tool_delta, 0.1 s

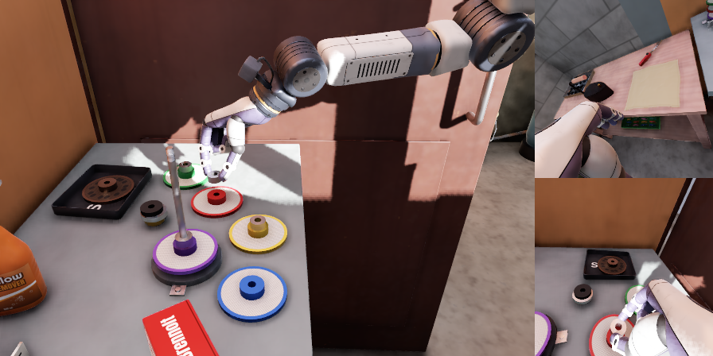R -94 345 593, -24 90 -35, -83 0 56, 10, tips 16 29 124, 16 61 125, 6 45 63, -10 43 56, -22 42 51. L 246 193 -19, 0 100 0, 85 0 53, 96, tips 15 12 123, 21 -106 124, 4 -106 125, -13 -107 122, -28 -104 102. Base. Camera 410, -1 52 85, 100 1 0

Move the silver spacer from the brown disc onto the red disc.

R490497518500500500490t501510498i501490497m500500500r500500500l501499501 L500500500
